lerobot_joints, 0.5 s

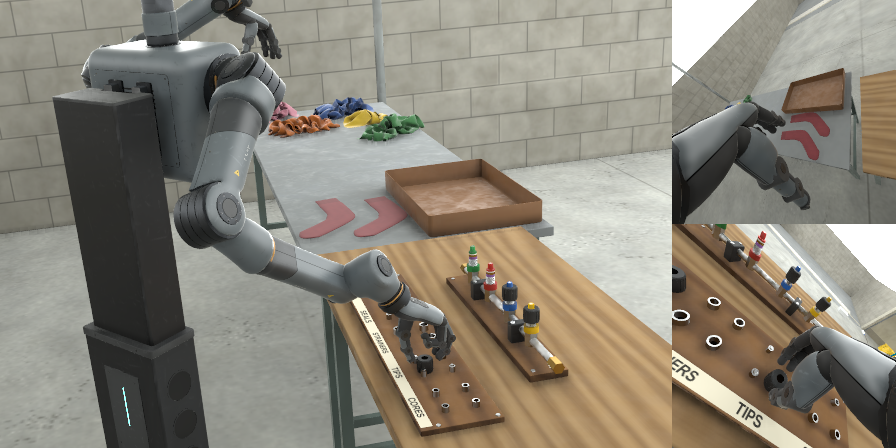R joints -57 26 1 112 -11 -28 58, 197 -475 39, -1 -1 -100, 79 -61 0, 38, tips 16 19 123, 26 74 125, 6 74 125, -13 40 67. L joints 48 66 -19 123 63 -98 51, 560 230 531, 0 0 -100, -100 0 0, 96, tips 17 13 122, 29 -106 123, 6 -107 125, -18 -107 121. Torso joints 875. Base. Camera -1036 -1279 841, 73 59 -34, 61 -79 -7
{"right_j1.pos": -56.8, "right_j2.pos": 25.8, "right_j3.pos": 1.1, "right_j4.pos": 111.8, "right_j5.pos": -10.6, "right_j6.pos": -27.9, "right_j7.pos": 58.0, "right_grip.pos": 40, "right_thumb_x.pos": 16.4, "right_thumb_y.pos": 19.2, "right_thumb_z.pos": 123.2, "right_index_x.pos": 26.0, "right_index_y.pos": 73.8, "right_index_z.pos": 125.0, "right_middle_x.pos": 5.6, "right_middle_y.pos": 73.8, "right_middle_z.pos": 124.9, "right_ring_x.pos": -13.1, "right_ring_y.pos": 40.1, "right_ring_z.pos": 66.6, "left_j1.pos": 48.1, "left_j2.pos": 66.4, "left_j3.pos": -19.4, "left_j4.pos": 123.3, "left_j5.pos": 63.2, "left_j6.pos": -97.6, "left_j7.pos": 51.3, "left_grip.pos": 100, "left_thumb_x.pos": 17.0, "left_thumb_y.pos": 12.7, "left_thumb_z.pos": 122.0, "left_index_x.pos": 29.1, "left_index_y.pos": -106.0, "left_index_z.pos": 123.5, "left_middle_x.pos": 5.6, "left_middle_y.pos": -106.9, "left_middle_z.pos": 124.6, "left_ring_x.pos": -18.0, "left_ring_y.pos": -107.0, "left_ring_z.pos": 121.0, "t1.pos": 875.2, "forward.pos": 0.0, "left.pos": 0.0, "turn_left.pos": 0.0}

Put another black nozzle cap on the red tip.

{"right_j1.pos": -55.6, "right_j2.pos": 24.6, "right_j3.pos": 0.9, "right_j4.pos": 109.6, "right_j5.pos": -11.5, "right_j6.pos": -26.7, "right_j7.pos": 57.7, "right_grip.pos": 10, "right_thumb_x.pos": 17.1, "right_thumb_y.pos": 28.9, "right_thumb_z.pos": 124.0, "right_index_x.pos": 24.4, "right_index_y.pos": 60.9, "right_index_z.pos": 125.1, "right_middle_x.pos": 5.6, "right_middle_y.pos": 62.2, "right_middle_z.pos": 125.0, "right_ring_x.pos": -13.2, "right_ring_y.pos": 40.0, "right_ring_z.pos": 66.7, "left_j1.pos": 48.1, "left_j2.pos": 66.4, "left_j3.pos": -19.4, "left_j4.pos": 123.3, "left_j5.pos": 63.2, "left_j6.pos": -97.6, "left_j7.pos": 51.3, "left_grip.pos": 100, "left_thumb_x.pos": 17.0, "left_thumb_y.pos": 12.7, "left_thumb_z.pos": 122.0, "left_index_x.pos": 29.1, "left_index_y.pos": -106.0, "left_index_z.pos": 123.5, "left_middle_x.pos": 5.6, "left_middle_y.pos": -106.9, "left_middle_z.pos": 124.6, "left_ring_x.pos": -18.0, "left_ring_y.pos": -107.0, "left_ring_z.pos": 121.0, "t1.pos": 875.3, "forward.pos": -0.1, "left.pos": 0.0, "turn_left.pos": 0.0}
